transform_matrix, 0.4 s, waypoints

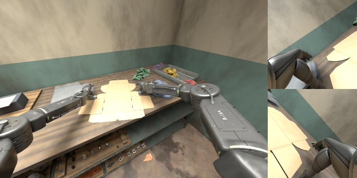R 751 -208 832, 44 4 -90, 88 18 44, 81, tips 13 -11 103, 18 89 104, 3 90 105, -11 90 102, -24 88 86. L 791 183 840, 60 -10 -79, -80 -3 -60, 81, tips 13 11 103, 18 -89 104, 3 -90 105, -11 -90 102, -24 -88 86. Base. Head -13 36. Camera 140 -20 1296, 79 -18 -59, -22 -97 0
right matrix: -0.177 0.878 0.444 0.751 0.983 0.179 0.038 -0.208 -0.046 0.443 -0.895 0.832; gripper: 0.081; thumb: 0.013 -0.011 0.103; index: 0.018 0.089 0.104; middle: 0.003 0.090 0.105; ring: -0.011 0.090 0.102; little: -0.024 0.088 0.086
left matrix: -0.038 -0.798 0.601 0.791 -0.994 -0.029 -0.101 0.183 0.098 -0.602 -0.793 0.840; gripper: 0.081; thumb: 0.013 0.011 0.103; index: 0.018 -0.089 0.104; middle: 0.003 -0.090 0.105; ring: -0.011 -0.090 0.102; little: -0.024 -0.088 0.086
base: 0.000 0.000 0.000
head: -0.225 0.629

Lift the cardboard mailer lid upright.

right matrix: -0.243 0.857 0.455 0.744 0.970 0.200 0.142 -0.200 0.031 0.475 -0.879 0.832; thumb: 0.013 -0.010 0.103
left matrix: -0.121 -0.796 0.594 0.782 -0.992 0.079 -0.097 0.171 0.030 -0.601 -0.799 0.837; thumb: 0.013 0.010 0.103
